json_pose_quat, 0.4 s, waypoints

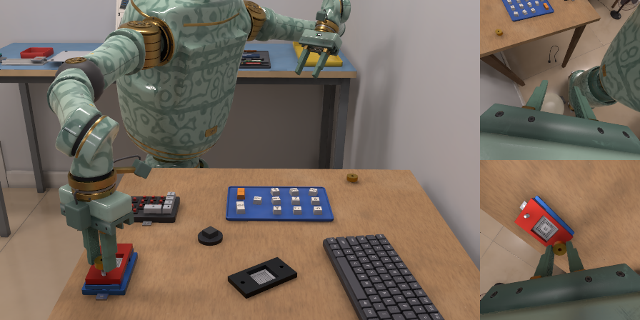R 478 -712 60, -1 -1 -100, 100 0 -1, 25. L 399 147 177, -7 -65 -76, -99 10 0, 47. Base. Camera 1041 -1162 531, -51 76 -40, 83 55 0
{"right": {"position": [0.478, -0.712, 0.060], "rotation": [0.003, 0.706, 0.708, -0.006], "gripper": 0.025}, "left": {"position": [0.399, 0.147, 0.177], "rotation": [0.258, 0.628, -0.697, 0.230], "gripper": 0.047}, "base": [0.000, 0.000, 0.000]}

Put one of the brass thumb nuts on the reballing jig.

{"right": {"position": [0.478, -0.712, 0.058], "gripper": 0.015}}
